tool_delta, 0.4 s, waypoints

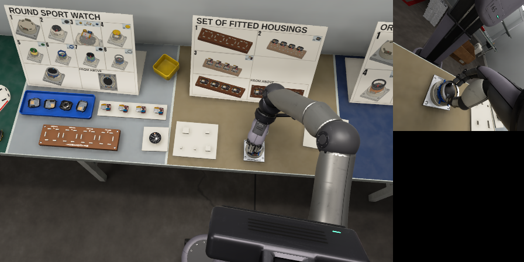R 184 1103 383, 0 100 -1, -46 0 -89, 32, tips 12 16 104, 20 60 105, 6 62 105, -8 36 48. Base. Camera 1165, -1 93 36, 100 1 0

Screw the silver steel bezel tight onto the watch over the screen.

R500501511500499500486t503519495i499493498m500490497r500499502 B500500500
